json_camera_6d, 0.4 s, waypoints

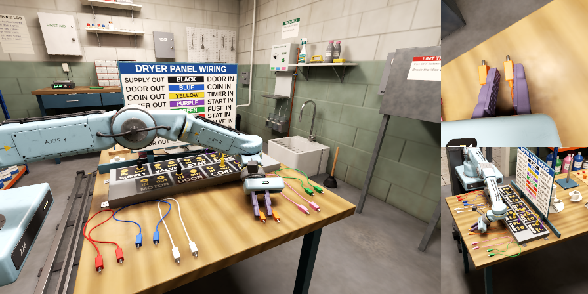R 98 166 532, 6 83 -55, -100 2 -9, 21. Base. Camera 358, 1 -94 -35
{"arm": {"position": [0.098, 0.166, 0.532], "rotation": [0.062, -0.552, -0.832, -0.996, 0.019, -0.086], "gripper": 0.021}, "base": [0.000, 0.000, 0.000]}

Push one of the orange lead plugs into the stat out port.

{"arm": {"position": [0.098, 0.166, 0.532], "rotation": [0.067, -0.551, -0.832, -0.995, 0.022, -0.095], "gripper": 0.000}, "base": [0.000, 0.000, 0.000]}
